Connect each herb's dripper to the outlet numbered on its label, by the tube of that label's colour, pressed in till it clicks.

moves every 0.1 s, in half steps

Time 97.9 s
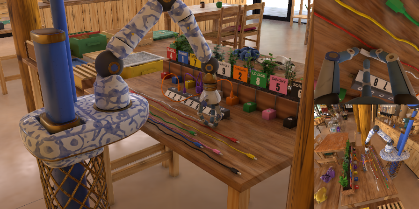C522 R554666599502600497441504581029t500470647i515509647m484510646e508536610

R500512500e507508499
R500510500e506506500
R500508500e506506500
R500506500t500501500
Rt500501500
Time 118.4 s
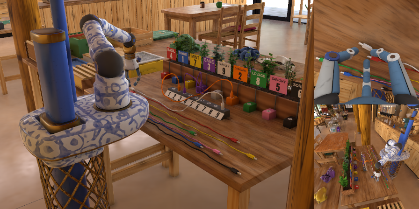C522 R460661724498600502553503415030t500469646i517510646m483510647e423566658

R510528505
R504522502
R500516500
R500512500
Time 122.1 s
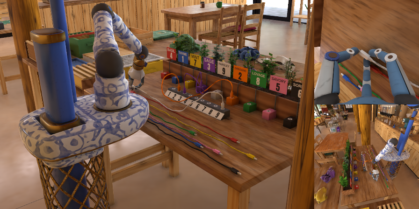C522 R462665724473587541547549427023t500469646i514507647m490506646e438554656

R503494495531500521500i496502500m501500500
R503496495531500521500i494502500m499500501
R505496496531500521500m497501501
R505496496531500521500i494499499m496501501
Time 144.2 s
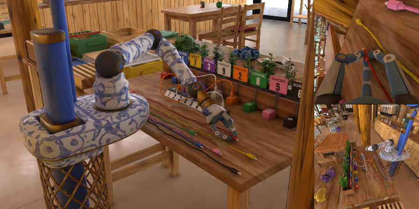C522 R571666565550555433467584544008t500486646i510505645m491505645e494585656

Rt500531477i462478461m538479461
Rm537480463
R500494500i463480462
R500488500503500503500t500529479
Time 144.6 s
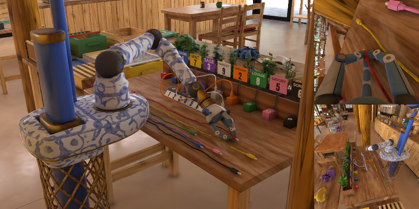C522 R571665565550555433467584544006t500487645i509505645m491505645e494585656

R500478500509500508500
R500470497516500513500
R500460497521500516500
R502454499523500517500
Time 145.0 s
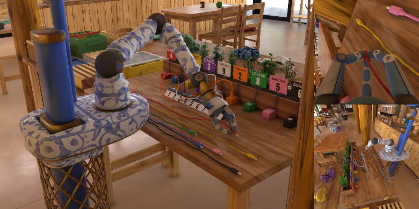C522 R571659565545567441459574553006t500487645i509505645m491505645e499566647

R503454497523500517500
R503460497520500514500
R502476499512500508500
R500490500
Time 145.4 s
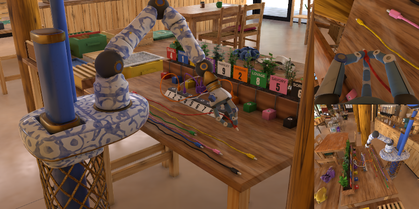C522 R571652564539577449454564561006t500487645i509505645m491505645e501547634

hold
hold
hold
Ri462480461m537481463
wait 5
R500496500
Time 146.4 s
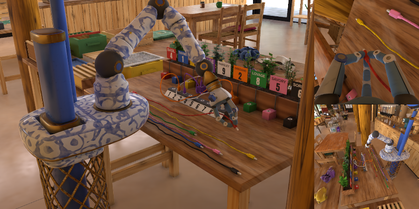C522 R571652565539577449454564561006t500487645i509505645m491505645e501547633

R498478507503498503500
R496456514508494506500e475454480
R493432519512490511500
R491418526516488513500
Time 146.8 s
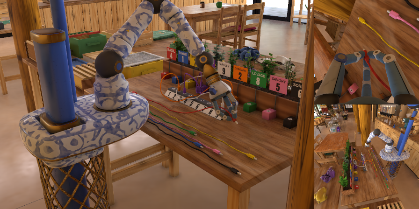C522 R570646567538580453450560562006t500487645i509505645m491505645e496538630

R489410539519486516500
R487408553518484518500
R483422572518484518500t500528480m538482463
R479442589518484518500
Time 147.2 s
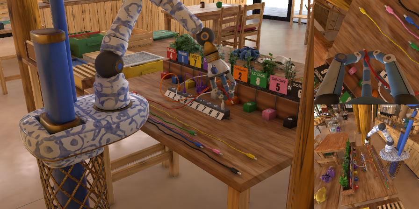C522 R567626579532590470435544563006t500487645i509505645m492505645e484523619

R478462600518484518500e462476483
R478478606517484517500e474488494
R478486609516486515500e479492497
R476486610516486515500e486494499
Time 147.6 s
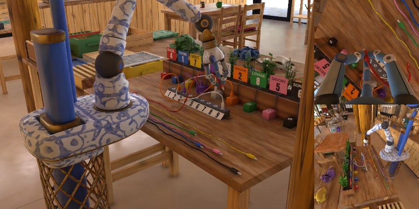C522 R562620601524596484424528559006t500487645i509505645m492506645e477520617

R476486610516486515500e490498503
R476486610516486515500i461480460e495500507
R476486610516486515500e501504510
R476486610516484518500e506508513
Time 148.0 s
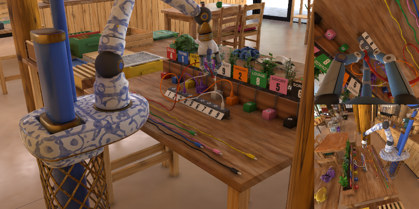C522 R557617624514599497416514553006t500487645i509505645m492506645e475519618

R476488610516484518500e511514519
R477488612513486518500
R477488612513486518500
R476490610513486518500
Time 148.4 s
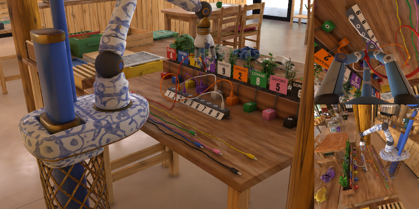C522 R552614648502600507410499544006t500487645i509505645m492506645e478523623

R475498609514486520500
R476514605513486518500
R479546589510488515500e527544543
R481578567505492512500
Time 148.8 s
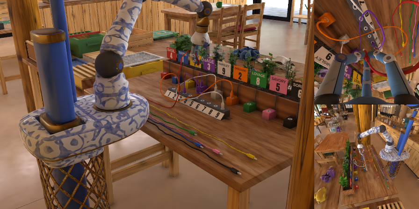C522 R547617669489598514407484535006t500487645i509505645m492506645e483530630

R483600541502496509500
R484610519500500506500t500529478i463479462m536478463
R480600501495500507500
R476586494494498508500e515538527
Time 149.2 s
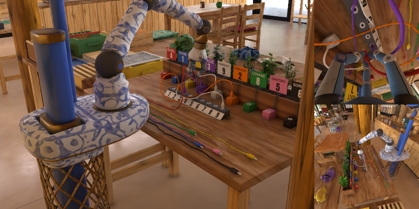C522 R543638674482598512408479533006t500487645i509505645m491505645e488539637

R477564488495498510500e511532522
R478546487495498510500e510524515
R488524489495498507500
hold
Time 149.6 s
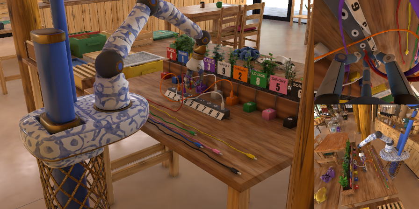C522 R539649672476597508409475532006t500487644i509505645m491505645e490544640

hold
hold
hold
R500504500
